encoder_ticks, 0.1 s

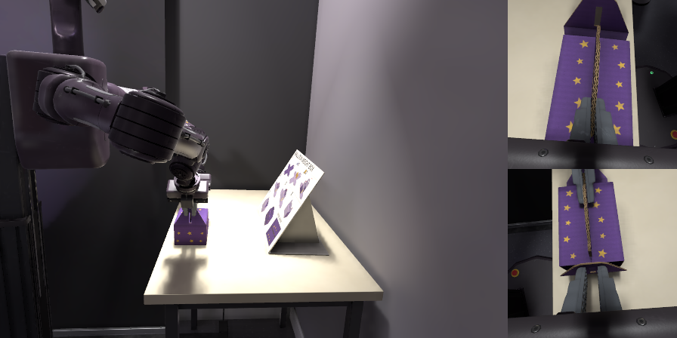R joints 78 63 -101 133 -42 -11 -106, 358 -64 124, 15 55 -82, 96 -27 0, 12. L joints 88 52 -115 109 -39 21 -137, 393 72 88, -17 -62 -76, -97 26 0, 4. Torso joints 732. Base. Camera 197 -996 471, 35 91 -22, 94 -35 5
2941,2768,901,3556,1568,1923,842,12,3046,2635,744,3289,1608,2282,494,4,732,0,0,2048

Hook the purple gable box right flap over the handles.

2941,2735,905,3546,1566,1910,863,12,3044,2632,742,3289,1608,2277,495,0,733,0,0,2048
